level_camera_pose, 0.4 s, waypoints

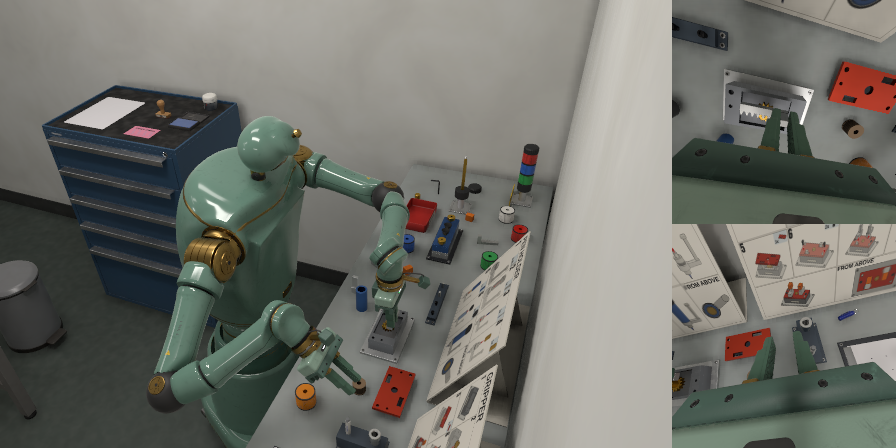R -3 998 776, 69 67 -28, -38 0 -93, 26. L 106 1060 1021, 6 100 -5, -38 -2 -92, 11. Base. Camera 1157, -2 59 81, 100 4 0
R499750444569567472462500407026 L527765505506600495462498408011 B500500500

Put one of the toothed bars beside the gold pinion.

R499749444 L529769505506600495462498408000
